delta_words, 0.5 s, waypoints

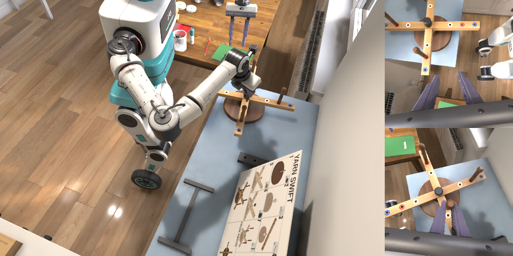R 231 799 751, 34 88 32, 69 -1 -72, 13. L 212 796 1055, -3 93 -36, -99 1 10, 48. Base. Camera 1810, 1 81 58, 100 -1 0

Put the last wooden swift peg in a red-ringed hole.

R left 98 down 9 away 91 ccw 28 close 13 L right 0 B500500500
